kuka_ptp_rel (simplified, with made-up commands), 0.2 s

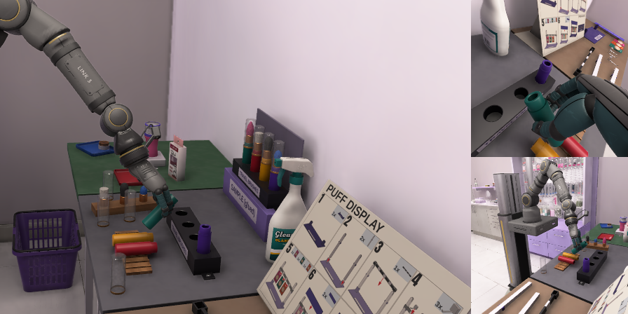R joints -4 36 -27 106 -20 10 90, 537 -191 103, 33 19 -93, 23 -97 -11, 23, tips 13 21 104, 17 56 106, 4 57 106. Torso joints 520. Base. Camera 254 -1316 623, 35 88 -32, 94 -34 9

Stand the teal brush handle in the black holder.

PTP_REL {A1 -2.25, A2 0.37, A3 -1.31, A4 3.23, A5 2.15, A6 -10.76, A7 1.91}
GRIP(8.0)
